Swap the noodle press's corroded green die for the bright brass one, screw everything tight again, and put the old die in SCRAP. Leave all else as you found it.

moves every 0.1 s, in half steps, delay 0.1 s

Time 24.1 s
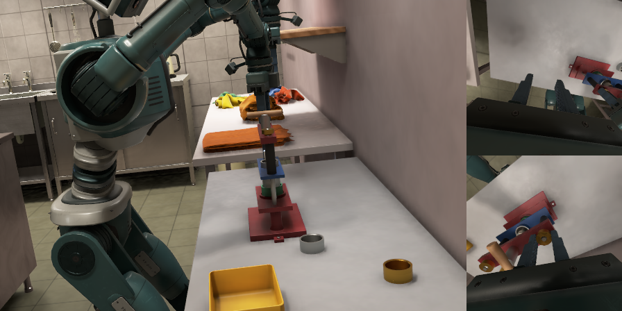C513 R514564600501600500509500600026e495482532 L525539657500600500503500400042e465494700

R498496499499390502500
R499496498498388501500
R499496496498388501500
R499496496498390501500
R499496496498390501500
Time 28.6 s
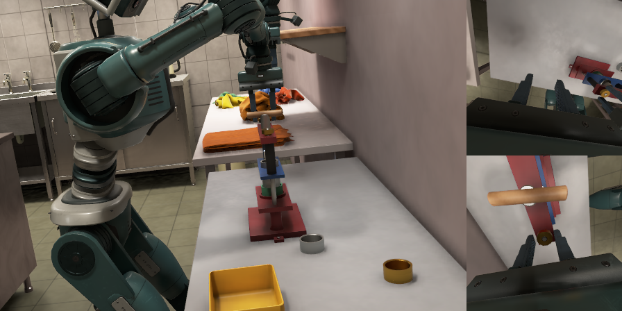C513 R513563600500600501401500515036e502494527 L525539657500600500503500400042e465494700

R498500501500610500500
R501500502500612500500
R502500499499612498500
R502500499499610498500e480468516
R498502501500610500500
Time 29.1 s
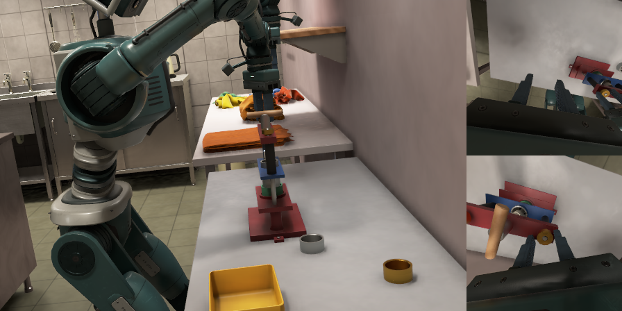C513 R514563600500600500472500596036e496484531 L525539657500600500503500400042e465494700

R500500500500610500500
R499500498500610500500
R500500500499610498500
R500500500499610498500e470468527
R500500500500610500500
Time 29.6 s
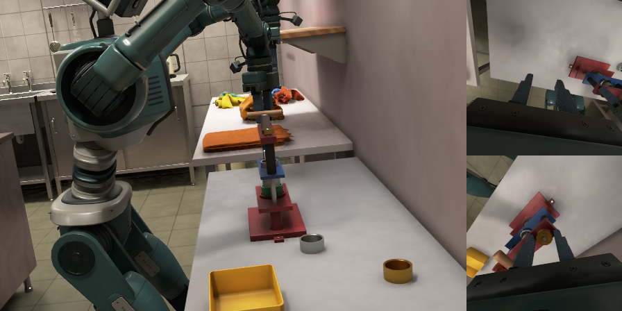C513 R513563600500600500568500573036e490476537 L525539657500600500503500400042e465494700

R500500500500610500500
R502500499500586500500
R500500500500542500500
hold
hold
